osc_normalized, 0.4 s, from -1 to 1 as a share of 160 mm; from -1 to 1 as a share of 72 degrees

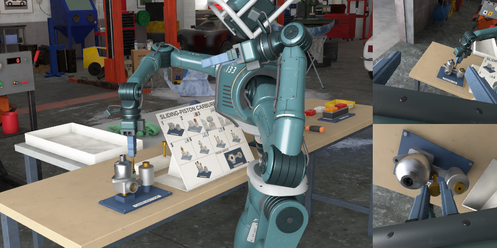R 442 -81 167, 1 0 -100, -15 -99 0, 19. L 188 295 511, 84 -46 -29, -49 -87 -7, 110. Base. Camera 308 1535 659, -3 -97 -24, -100 4 -2

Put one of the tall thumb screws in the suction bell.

[0.000, -0.002, -0.001, 0.000, 0.001, -0.657, 1.00, 0.000, 0.000, 0.000, 0.000, 0.000, 0.000, -1.00, 0.000, 0.000, 0.000]
